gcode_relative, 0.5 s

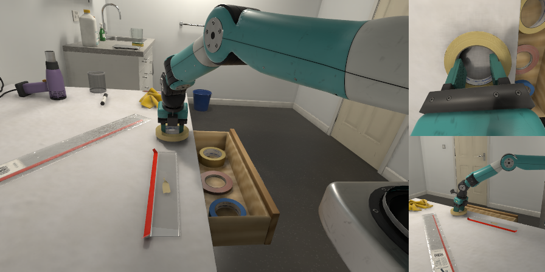R 480 -728 177, 0 -31 -95, -100 1 0, 47. Camera 485 17 526, -14 -89 -44, -99 12 9

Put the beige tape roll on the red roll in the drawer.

G91 G1 X-0.1 Y0.1 Z18.4 A0.0 B0.0 C0.0 S54.7
